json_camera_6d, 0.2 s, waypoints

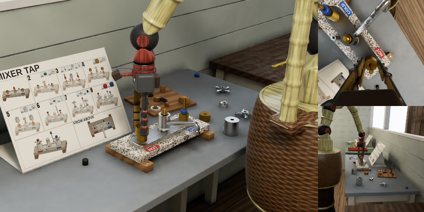R -51 60 1615, -4 92 40, 20 39 -90, 39. Base. Camera 810, 4 -92 -40
{"arm": {"position": [-0.051, 0.060, 1.615], "rotation": [0.978, -0.048, 0.202, 0.205, 0.395, -0.896], "gripper": 0.039}, "base": [0.000, 0.000, 0.000]}

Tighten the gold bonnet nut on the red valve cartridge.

{"arm": {"position": [-0.050, 0.059, 1.617], "rotation": [0.976, -0.053, 0.209, 0.213, 0.398, -0.892], "gripper": 0.049}, "base": [0.000, 0.000, 0.000]}
